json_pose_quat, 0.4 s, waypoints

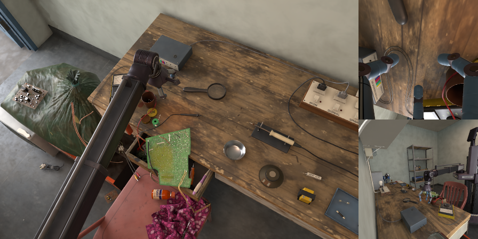R 625 881 54, 14 20 -97, -92 -33 -21, 73, tips 0 -44 146, 38 22 146, -38 22 146. Camera 631 169 1059, 2 47 -88, 97 -22 -10
{"arm": {"position": [0.625, 0.881, 0.054], "rotation": [0.126, -0.817, 0.563, -0.002], "gripper": 0.073, "thumb": [0.000, -0.044, 0.146], "index": [0.038, 0.022, 0.146], "middle": [-0.038, 0.022, 0.146]}}

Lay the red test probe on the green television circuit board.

{"arm": {"position": [0.625, 0.881, 0.056], "thumb": [0.000, -0.045, 0.146], "index": [0.038, 0.023, 0.146], "middle": [-0.039, 0.023, 0.146]}}
